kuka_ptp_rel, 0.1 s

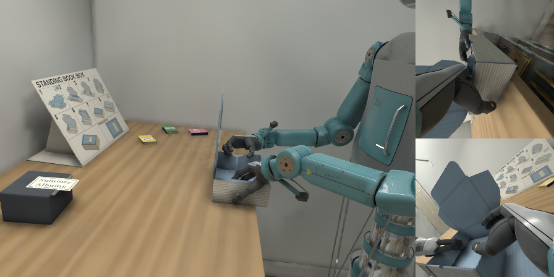R joints 13 12 -7 79 103 -45 -15, 508 -95 74, 7 98 -16, 99 -5 13, 46, tips 15 17 124, 21 78 125, 4 78 126. L joints 42 39 -61 96 52 -31 -51, 526 106 32, 63 -3 -78, -5 99 -8, 39, tips 15 -22 125, 21 -79 125, 4 -74 126. Torso joints 365. Base. Camera 601 870 439, 2 -95 -32, -100 -5 8

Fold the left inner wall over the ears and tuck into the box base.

R: PTP_REL {A1 -0.02, A2 0.00, A3 -0.01, A4 0.05, A5 -0.02, A6 0.03, A7 0.02}
R: GRIP(52.1)
L: PTP_REL {A1 0.11, A2 -0.12, A3 -0.16, A4 -0.53, A5 0.42, A6 0.32, A7 -0.47}
L: GRIP(35.7)
L: SET_thumb({thumb_x 0.1, thumb_y -2.0, thumb_z 0.0})
